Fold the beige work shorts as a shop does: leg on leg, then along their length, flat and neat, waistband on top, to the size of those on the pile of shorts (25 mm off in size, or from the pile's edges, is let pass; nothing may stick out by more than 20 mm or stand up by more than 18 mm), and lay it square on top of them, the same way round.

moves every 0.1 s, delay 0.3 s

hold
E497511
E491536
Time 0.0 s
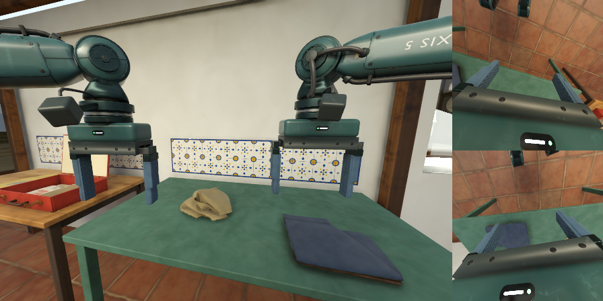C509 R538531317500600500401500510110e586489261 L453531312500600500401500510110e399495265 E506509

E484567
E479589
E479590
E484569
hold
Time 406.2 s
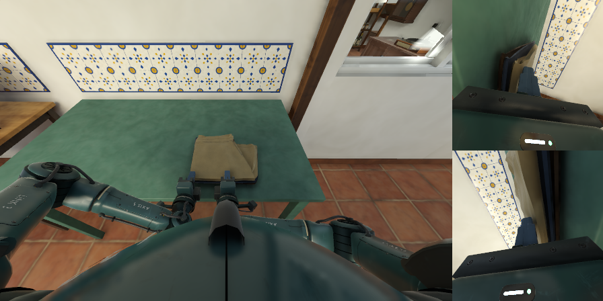C548 R501630337500526597500597474000e575604271 L468628337500526596500404526000e404574292 E500548

hold
R500502500 L500502500
R500504500 L499504501
R500505500 L500505500
R500505500 L500505500
R500505500 L500505500
R500506500 L500505500
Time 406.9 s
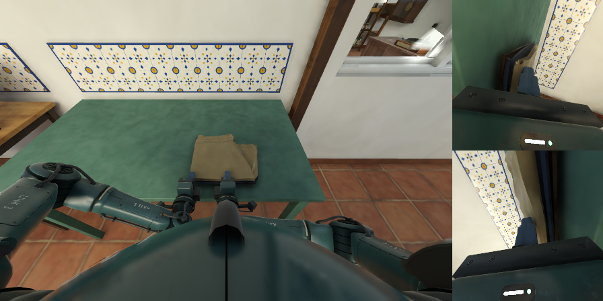C548 R502631337500526597500597474000e575604271 L468630337500526596500404526000e404575292 E500548

R500506500 L500505500
R500506500 L500505500
R500507500 L500506500
R500500501500500500500 L500500501500500500500
L500500500
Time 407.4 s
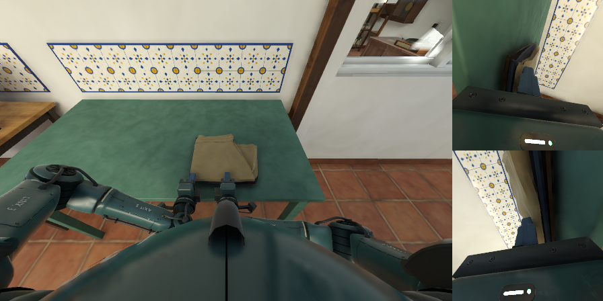C548 R501633337500525597500597475000e574605271 L468632338500526597500403526000e405576292 E500548

hold
R500501500
hold
hold
R500502500499500500500 L499501500499500500500
R500503500 L499502500
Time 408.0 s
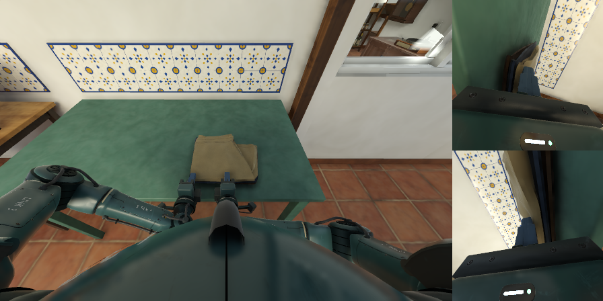C548 R501632337500525597500597475000e574605271 L468631337500525597500403525000e405576292 E500548

R500504500498500500500 L499503500498499500500
R501505500 L500504500
L500504500
hold
hold
hold
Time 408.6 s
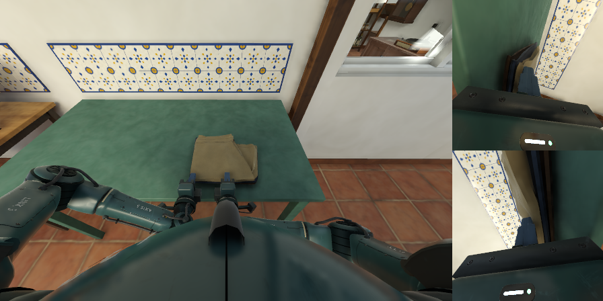C548 R501633337500526597500597474000e574605271 L468632338499526597500403526000e405577292 E500548

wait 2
R500496500 L499495500
R501488500 L500487500
R504481501 L504481501
R509479500 L509480501
R516486500 L515486501e510498508
R520496501 L520496500e517504508
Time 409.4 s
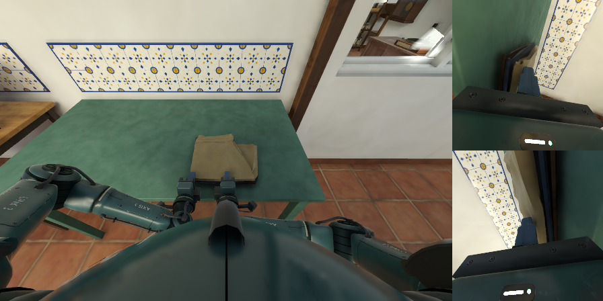C548 R502629337500527596500596473000e576604271 L469627337500527596500404527000e404575292 E500548

R517508501 L517508500e517509504
R510516500 L510517500e513511500
R503519499 L503518500
R501515500 L501515499
R500510500 L500510499
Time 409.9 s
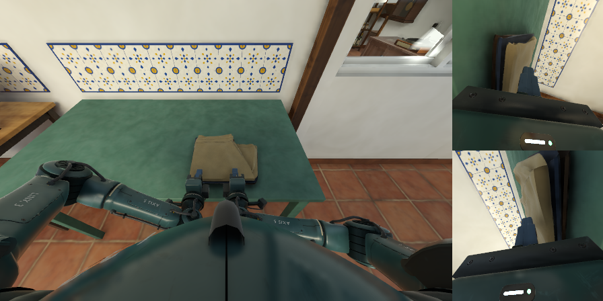C548 R510628337500527596500596473000e583603270 L476627337499527596500404527000e410577295 E500548

R500508500 L500507500
R500506500 L500506500
R500505500
hold
L499504500
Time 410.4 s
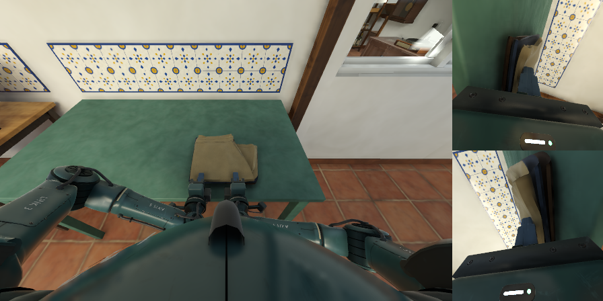C548 R510633337500526597500597474000e582604269 L476632338499526596500404526000e412580294 E500548

hold
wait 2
R500496499 L499495500
R501487499e505496505 L500486500
R504481501 L504480501
R509479501 L509480501
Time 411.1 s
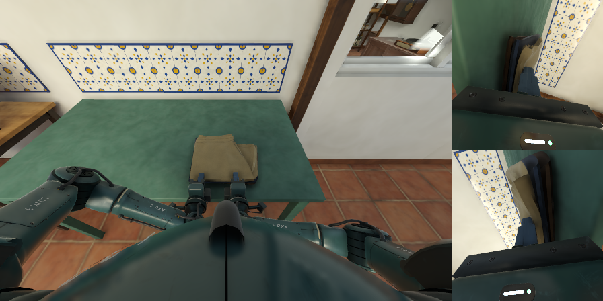C548 R510633337500526596500596474000e582604269 L476631337499526596500404526000e412579294 E500548

R516486500 L516487500e512498507
R520496500 L520496500e518503507
R516509501 L517508500e518508503
R509517500 L510517500
R504518500 L503518500
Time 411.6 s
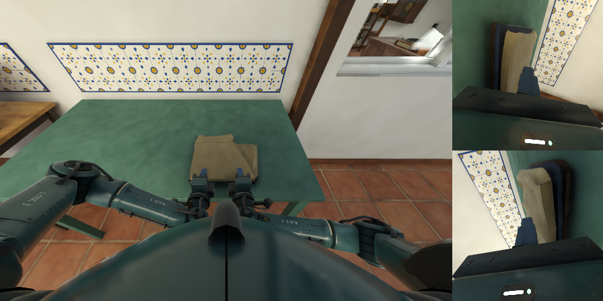C548 R516625337500527596500596473000e589600269 L482624337499527596500404527000e415578297 E500548

R501515499 L500514500
R500510500 L500510499
R500507500 L500507499
R500506500 L500505500
L500505500
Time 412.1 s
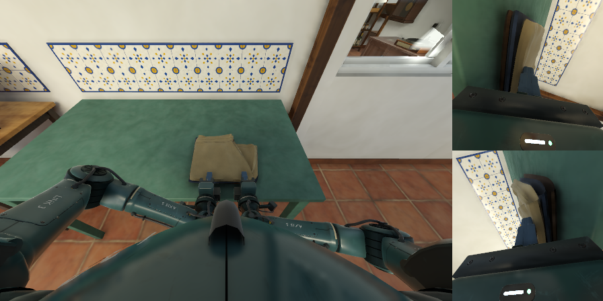C548 R518633337500527596500596473000e590601267 L485631337499527596500404527000e419582295 E500548

R501504500
hold
hold
R501503500499500499500
hold
hold
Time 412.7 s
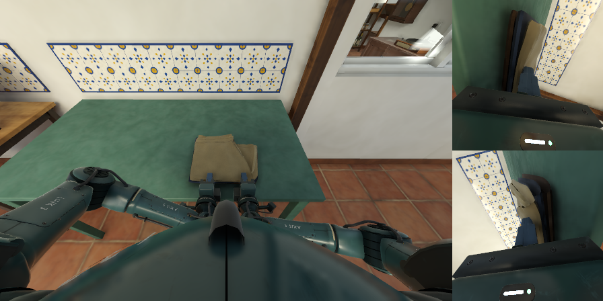C548 R518634337500526597500597474000e589601267 L485632338499526597500403526000e419582295 E500548

hold
R501501500 L500502499
R501495500 L500495500
R502487500 L500487500
R505480500 L504480500e499491506
R508479500 L509479501e504491507
R515486501 L516487501e512497506
R519497501 L520497501
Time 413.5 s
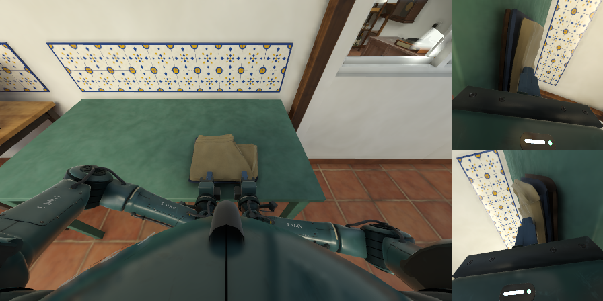C548 R519629337500527596501596473000e591600268 L485627337499527596500404527000e418580296 E500548

R516509500 L516508500
R510516500e506498498 L510516500
R504518500e501500499 L504518499
R501515500 L501515499
R500511499 L500510500
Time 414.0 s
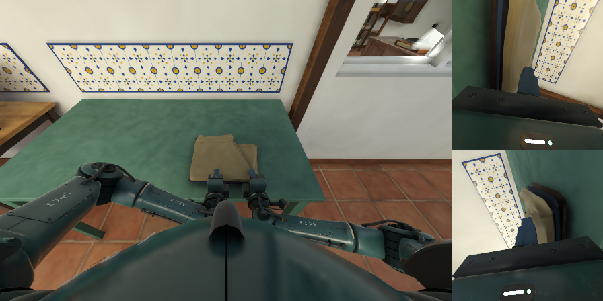C548 R526629337500527596501596473000e597597266 L493627338499527596500404527000e425582297 E500548

R499507500 L500508500
R500505500 L499505500500500500500
R500504500 L499504499
hold
L499504500
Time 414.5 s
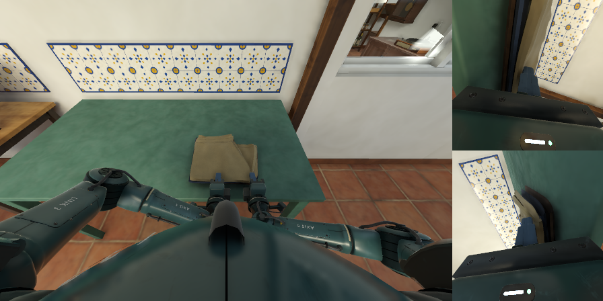C548 R527634337500527596500596473000e596598266 L493632338499526596499404526000e427585296 E500548

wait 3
R501498499 L499499499
R501493499 L498494499
R502486499500499500500 L498487499
R502481498501499500510 L497481498500501500510
R504483495501498500508 L494483494500502500508e489489505
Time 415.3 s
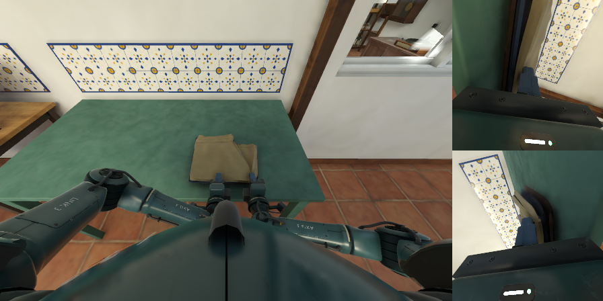C548 R527633337500527596500596473000e597598266 L493632337499526596500404526000e426584296 E500548

R505488491501497500513 L490489490500504500509
R506494487500496500500 L487494487500505500500
R507497485500495500515 L485497485501506500514
R508499485501494500500 L485498484501506500500
R508499485501494500508e517488493 L485498484501506500508e476496491
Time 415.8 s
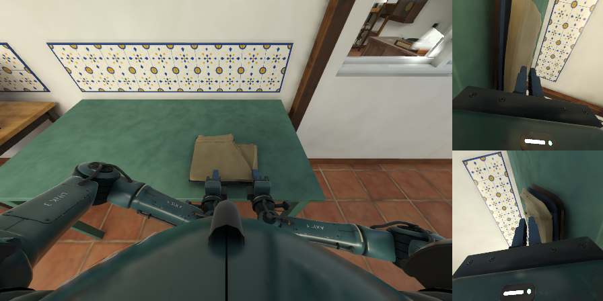C548 R529626334496526597501597474010e603594264 L490624334504527596501404527011e419580297 E500548

R508499484501495500500e516487493 L484499483501507500500e473499485
R508499485501495500511 L484500483500507500512e471500482
R508502485500494500500 L484501485500507500500e472497483
R508503487501494500520 L484503487501508500520e473495483
R508506489501493501500 L483506489502509500500e471494480
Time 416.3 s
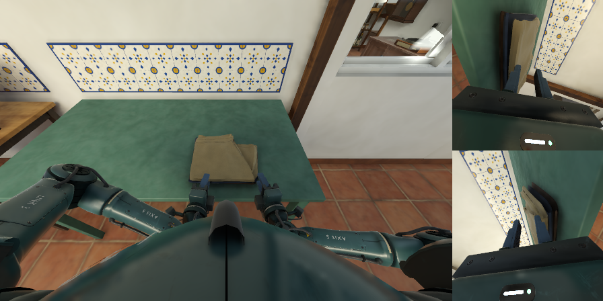C548 R533625326487525596504597475033e611588259 L481624326515526596504403525033e406578291 E500548

R508509491501492501527 L483509490501509499526e471494477
R508510491501492500500 L482510491501510499500e472493475
R508510491501493500527 L482511492501510499527e474491476
R508511491501493500500 L482512491501510500500e476491476
R508511491501493500515 L483510492501510500516e479491477
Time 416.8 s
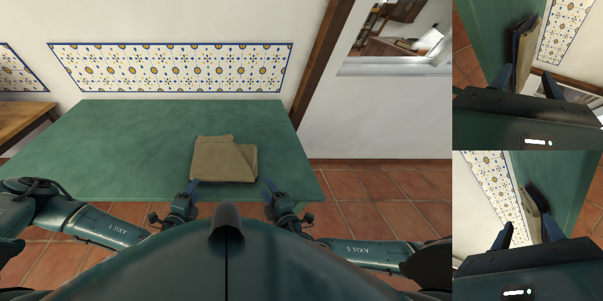C548 R537628320474523594506597477071e618582255 L473626319529524593507403523070e391575280 E500548

R506508493501494500500 L487508493501508500500e485492484
R504504496501496500500 L492506496500505500500
R502502499 L497503498
L499501500500501500500
hold
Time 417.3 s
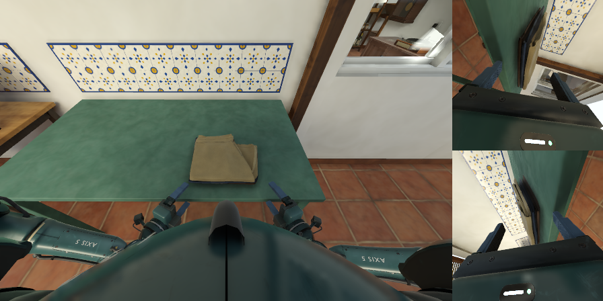C548 R541632315463521591508598480099e622578253 L465631316544522587510402519099e382571271 E500548

hold
B499500500
B491500500
B476500500
B460500500
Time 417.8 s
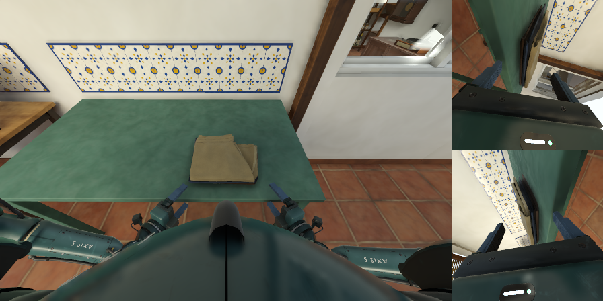C548 R541633315463521590508598481099e622578252 L464632315546522586510402519099e382571271 E500548

B449499499
B445499499
B449499499
B459500500
B474500500
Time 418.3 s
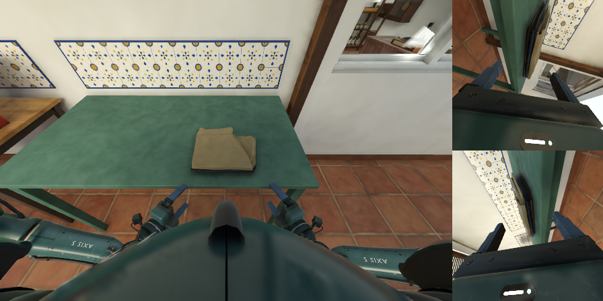C548 R541633315463521590508598481099e622578253 L464632316546522586510402519099e382571271 E500548

hold
hold
hold
hold
hold
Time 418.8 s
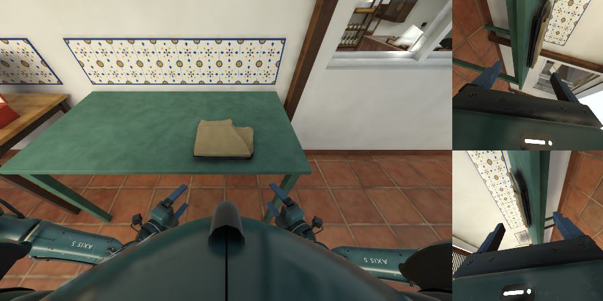C548 R541633315463521590508598481099e622578252 L464632315546522586510402519099e382571271 E500548

hold
hold
hold
hold
hold
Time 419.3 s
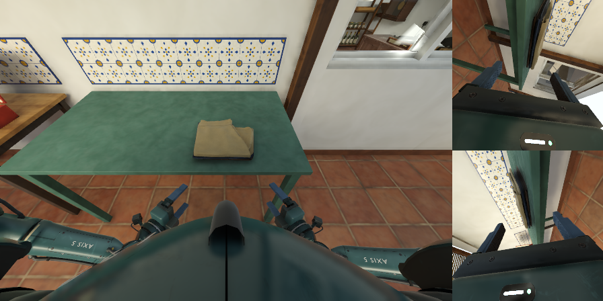C548 R541633315463521590508598481099e622578252 L464632316546522586510402519099e382571271 E500548

hold
hold
hold
hold
hold
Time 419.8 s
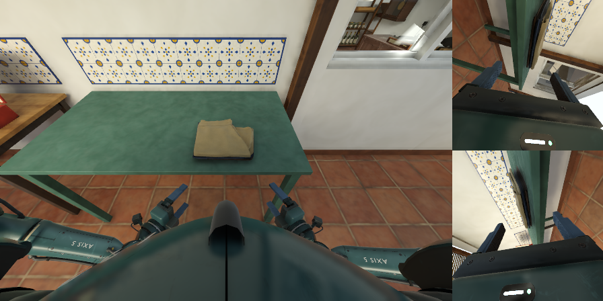C548 R541633315463521590508598481099e622578252 L464632316546522586510402519099e382571271 E500548

hold
hold
hold
hold
hold
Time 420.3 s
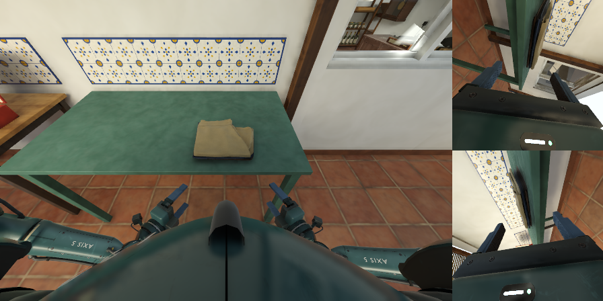C548 R541633315463521590508598481099e622578252 L464632316546522586510402519099e382571271 E500548

done
